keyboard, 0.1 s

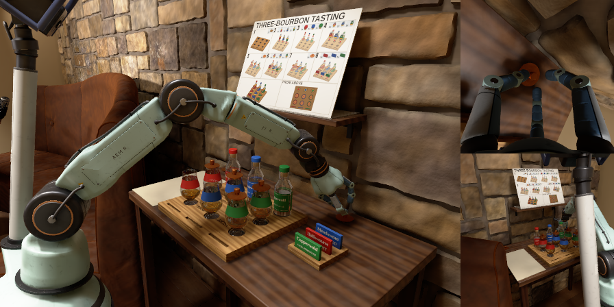R 339 433 879, 57 80 17, 63 -30 -71, 31, tips 0 -24 147, 20 12 146, -21 12 147. Base. Camera 486, 0 29 96, 100 1 0

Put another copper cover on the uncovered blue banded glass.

> d4 f5 w1
